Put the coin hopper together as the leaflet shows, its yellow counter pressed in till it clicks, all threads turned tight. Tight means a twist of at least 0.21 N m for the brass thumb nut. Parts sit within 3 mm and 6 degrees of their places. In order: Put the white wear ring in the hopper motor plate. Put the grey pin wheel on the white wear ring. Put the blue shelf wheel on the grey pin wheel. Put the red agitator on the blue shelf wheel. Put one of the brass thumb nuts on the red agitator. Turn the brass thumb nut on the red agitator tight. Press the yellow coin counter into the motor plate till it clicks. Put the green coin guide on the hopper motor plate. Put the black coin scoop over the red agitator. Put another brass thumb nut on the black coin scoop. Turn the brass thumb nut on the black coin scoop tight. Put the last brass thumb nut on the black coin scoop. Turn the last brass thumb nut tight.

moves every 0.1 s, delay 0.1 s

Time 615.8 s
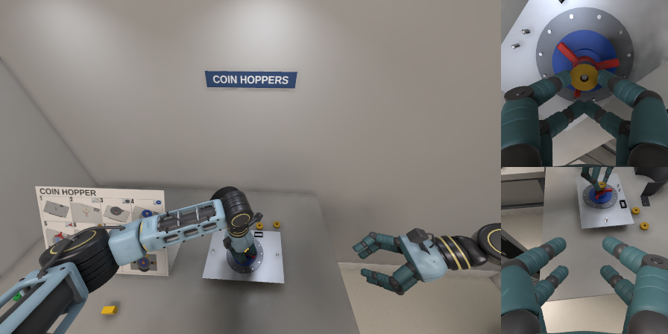C539 R568611296422562512515500599037t519473631i519527631m481527631r481473631e610593214 L491644318500600500567500425021t520518630i519481631m481495626r481505626e421587287

Li502538477
Li502538477
L498499499500504499500i502538477
L498499500500510499500i502538477
L497499500500514500500i502538477
L497499501500517500500i502538477
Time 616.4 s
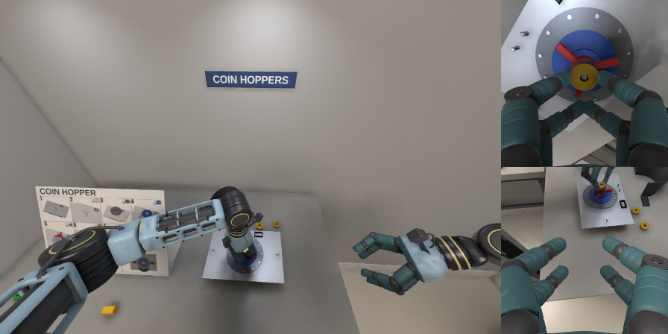C539 R568611296422562512515500599037t519473631i519527631m481527631r481473631e610593214 L491644319500600500562500422021t519519630i519481631m481495626r481505626e421587287

L498499501500515500500i502538477e499494503
Lt499475489i502538477
Li502538477
Li502537477
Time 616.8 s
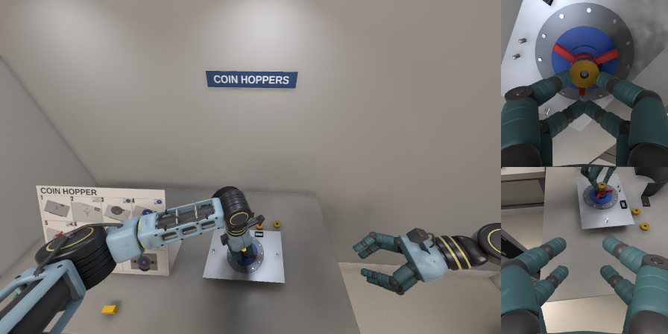C539 R568610296423562512515500599037t519473631i519527631m481527631r481473631e611593215 L490644319500600500551500414019t518517630i519482631m481495626r481505626e421585288

Li502537477
Li502537477
L500500499500500500500i502537477
Li501537477
Li501537477
Li501537477
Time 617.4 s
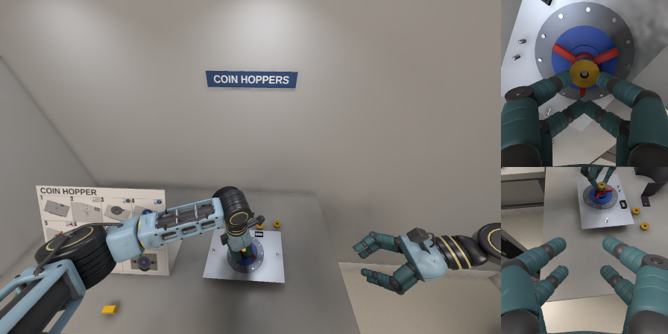C539 R568610296423562512515500599037t519473631i519527631m481527631r481473631e610593215 L490644319499600500550500413019t518517630i519482630m481495626r481505626e421585288

L500500499
hold
Lm500523484r500478484
Lt501477490m500522485r500478485
Lt501478491i500536479m500520486r500480486
Lt500489496i500519492m500509494r500491494
Lt499500500i500499500m500497500r500503500
Lt500502500i500498500m500494500r500506500
Lt500504500i500496500m500492501r500508501
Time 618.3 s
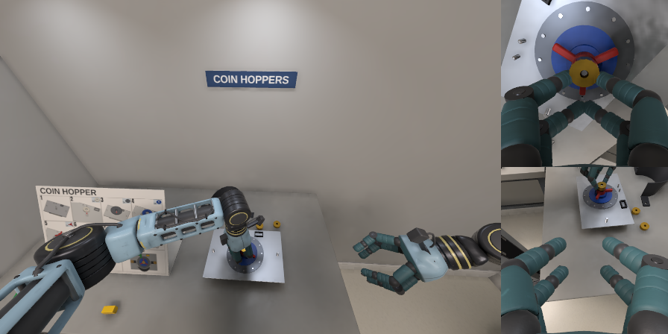C539 R568610296423562512515500599037t519473631i519527631m481527631r481473631e610593215 L490644319499600500550500413021t518518630i519481631m481494626r481506626e420585288

Lt501507500i500494500m500486502r500514502
Lt501509501i500493500m500486504r500514504
Lt501504500i500496500m500488503r500512503
Lt500501501i500499500m500492503r500508503
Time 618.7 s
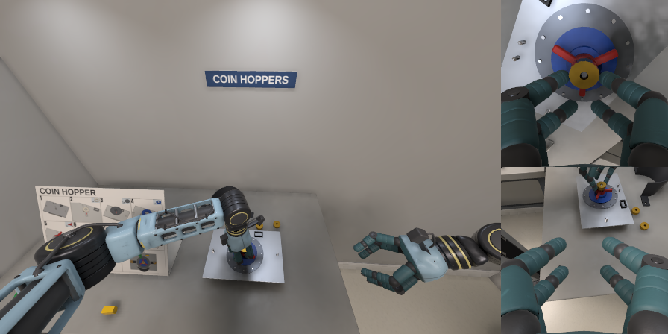C539 R568611296422562512515500599037t519473631i519527631m481527631r481473631e610593215 L490644319499600500550500413033t518525630i519475631m481482628r481518628e420585288

Li500501500
hold
L499499499
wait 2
L503498499501487499500
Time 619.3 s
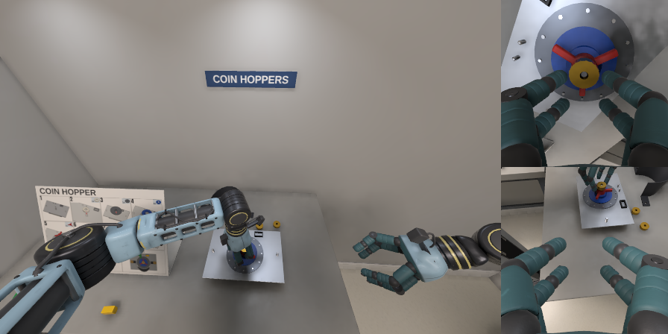C539 R568611296422562512515500599037t519473631i519527631m481527631r481473631e610593215 L490644319499600500550500413035t518526631i519474631m481474631r481526631e420585288

L506497499501473499500
L508497497501463499500
L507498496500460499500
L506499495500459500500
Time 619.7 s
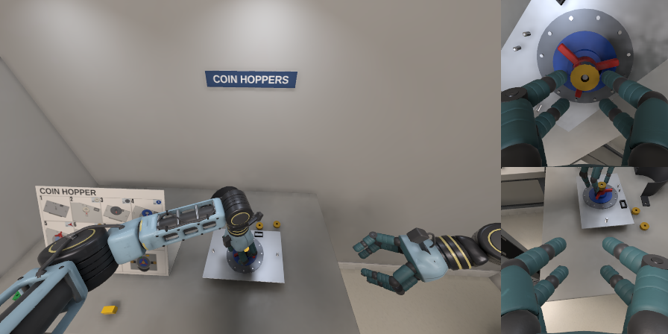C539 R568610296423562512515500599037t519473631i519527631m481527631r481473631e610593215 L492643319500600500569500428035t518526631i519474631m481474631r481526631e422586287

L505500496500461500500e506507498
L503500497500473500500
L501500498500486500500
hold
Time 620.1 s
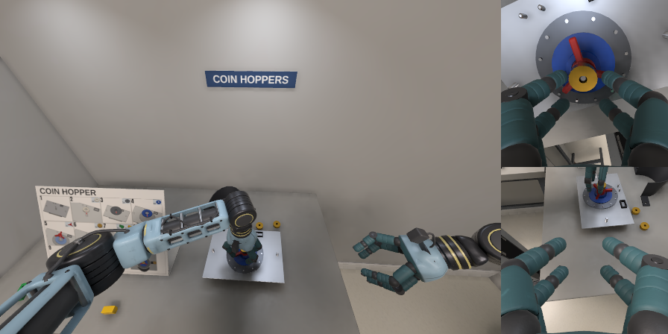C539 R568611296422562512515500599037t519473631i519527631m481527631r481473631e610593215 L494643318500600500594500465035t518526631i519474631m481474631r481526631e423589286

L499499499
hold
hold
L498500498t500501500i500499500m500499500r500501500
L497500498
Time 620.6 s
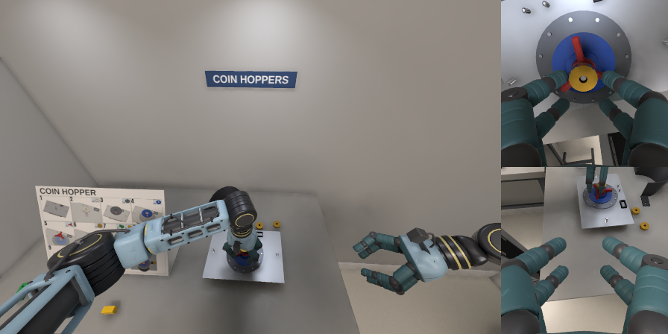C539 R568611296422562512515500599037t519473631i519527631m481527631r481473631e610593215 L494643318500600500595500468035t518526631i519474631m481474631r481526631e424589286

hold
L498500498
hold
hold
hold
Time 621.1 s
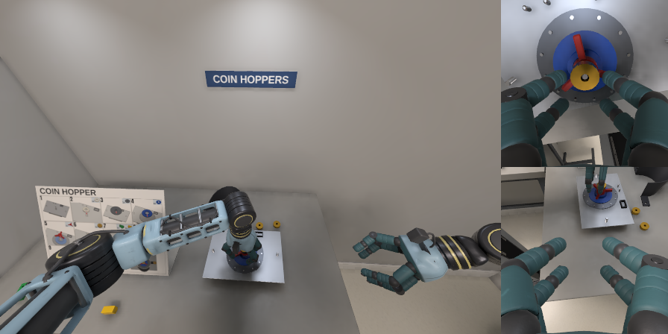C539 R568611296422562512515500599037t519473631i519527631m481527631r481473631e610593215 L493643317500600500595500468037t518527631i519473631m481474631r481526631e423589286

L499500499500499500500
Lt500494500i500505500m500506500r500494500
Lt500496499i500503499m500503499r500497499
Lt500489497i500516496m500516496r500484496
Lt500495500i500504500m500505500r500496500
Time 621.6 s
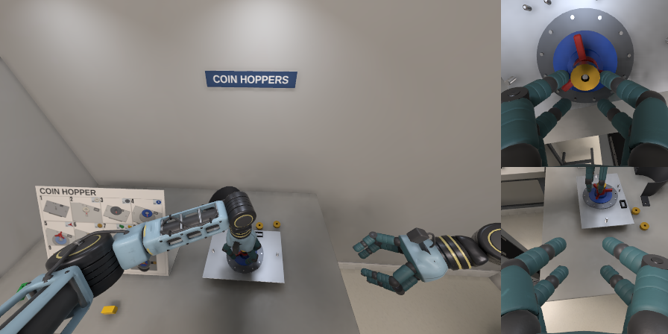C539 R568611296422562512515500599037t519473631i519527631m481527631r481473631e610593215 L493643317500600500595500469030t518523631i519476630m481477631r481523631e423589286

Lt500501501i500499501r500497501
Li500497501m500501502r500499502
Lt501497499i500502500m500501500r500499500
Lt501487495i500517494m500515494r500485494
Lt500479491i500529487m500526486r500474486
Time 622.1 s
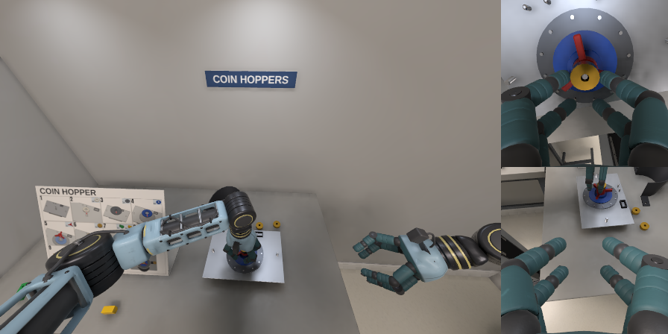C539 R568611296422562512515500599037t519473631i519527631m481527631r481473631e610593215 L493643317500600500595500469029t518522631i519477631m481483631r481517631e423589286

Lt500478491i500531486m500526486r500474486
L498499500501501500500t500477490i500533483m500520488r500480488
L498499501501507500500t500475489i500536480m500521486r500479486
L497499501501514500500
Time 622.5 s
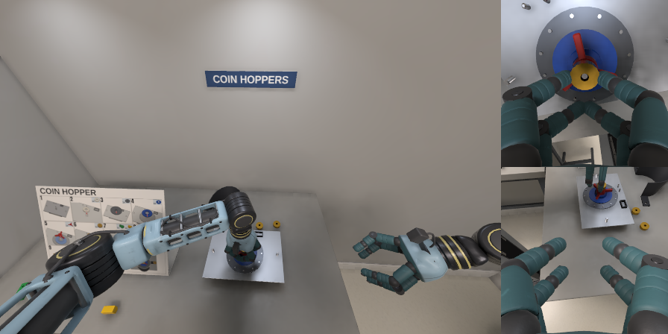C539 R568610296422562512515500599037t519473631i519527631m481527631r481473631e610593215 L493643317500600500595500469023t518519630i519481630m481495626r481505626e423590286

L496499502500519500500
L496499502500520500500
L497499502500515500500
hold
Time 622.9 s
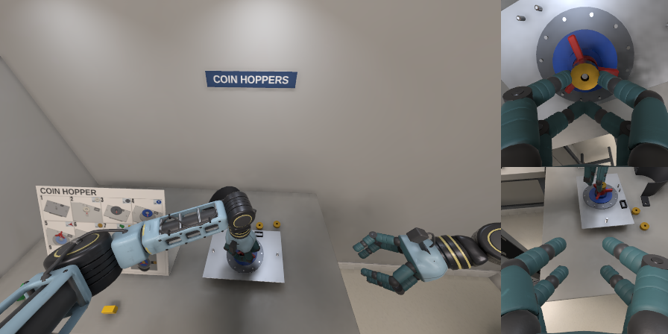C539 R568611296423562512515500599037t519473631i519527631m481527631r481473631e610593215 L492643318500600500588500452022t518519630i519481630m481495626r481505626e422589287

hold
hold
hold
L497499500500508500500
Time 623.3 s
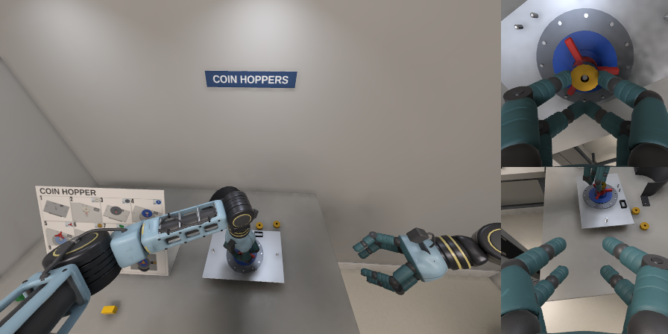C539 R568611296422562512515500599037t519473631i519527631m481527631r481473631e610593215 L492643318500600500584500446021t518519630i519481630m481495626r481505626e422588287

L497499501500516500500
L496499501500521500500
L496499502500523500500
L496499502501524500500
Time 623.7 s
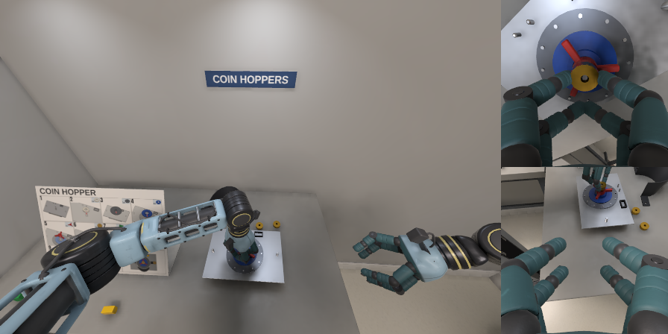C539 R568611296422562512515500599037t519473631i519527631m481527631r481473631e610593215 L491643318500600500576500435021t519519630i519481630m481495626r481505626e422587287

L496499502501524500500e497492503
L496499502500524500500e497492503
L496499502500523500500e498493503
L497499502500517500500e499495502
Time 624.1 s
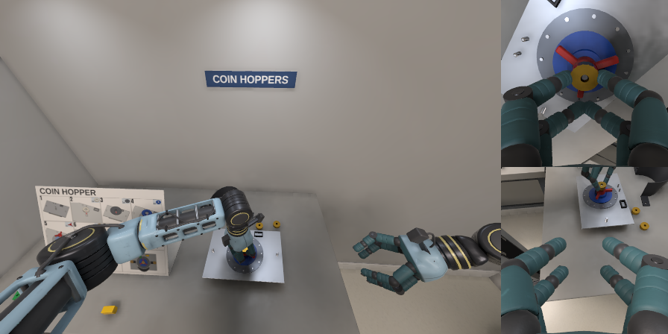C539 R568611296422562512515500599037t519473631i519527631m481527631r481473631e610593215 L491643319500600501556501417022t520519630i519481630m481495626r481505626e421585288

hold
L497500499500505500500
hold
hold
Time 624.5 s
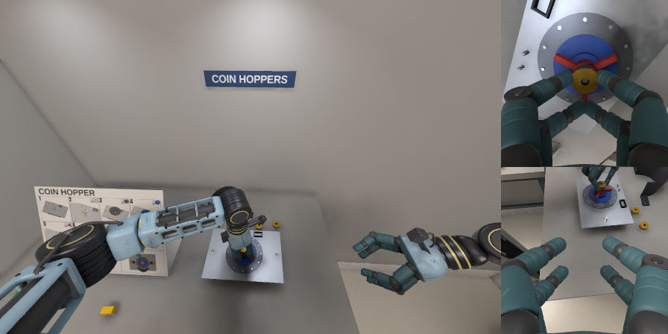C539 R567611296422562512515500599037t519473631i519527631m481527631r481473631e609593214 L490643320500600500543500410021t519519630i519482630m481495626r481505626e420584288

hold
L495500499500508500500
L495499500500515500500
L494499501500521500500
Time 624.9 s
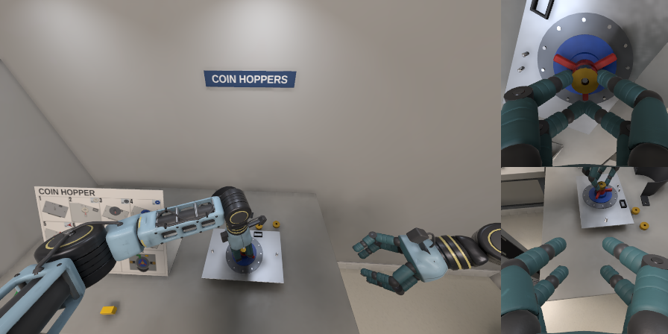C539 R567610296422562512515500599037t519473631i519527631m481527631r481473631e609593214 L490643320501600501540500408021t519519630i519482630m481495626r481505626e420584288

L494500501500523501500
L494500501500524501500
L493500502500524501500i501534480
L493500502500524500500i501534480
